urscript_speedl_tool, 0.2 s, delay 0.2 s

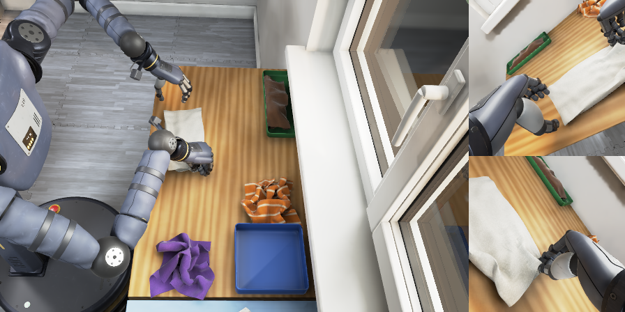R -54 1069 745, 1 100 1, 87 -1 49, 0, tips 15 35 126, 22 50 126, 4 49 126, -13 47 121, -28 50 110. L -146 1011 970, 0 100 -3, -100 0 -1, 56, tips 15 -12 124, 21 -82 125, 4 -82 125, -13 -83 122, -27 -85 109. Base. Camera 1846, 4 80 59, 100 -5 0

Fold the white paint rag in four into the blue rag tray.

speedl(in_tool([0.000, 0.000, 0.000, 0.00, 0.00, 0.00]), a=5) # right
rq_move(255) # right
set_thumb([0.014, 0.084, -0.063]) # right
set_index([-0.008, -0.046, -0.030]) # right
set_middle([0.000, -0.018, -0.012]) # right
set_ring([0.000, 0.000, 0.000]) # right
set_little([0.000, 0.000, 0.000]) # right
speedl(in_tool([0.000, 0.000, 0.000, 0.00, 0.00, 0.00]), a=5) # left
rq_move(106) # left
set_thumb([0.000, 0.000, 0.000]) # left
set_index([0.000, 0.000, 0.000]) # left
set_middle([0.000, 0.000, 0.000]) # left
set_ring([0.000, 0.000, 0.000]) # left
set_little([0.000, 0.000, 0.000]) # left
set_base([0.000, 0.000, 0.00])
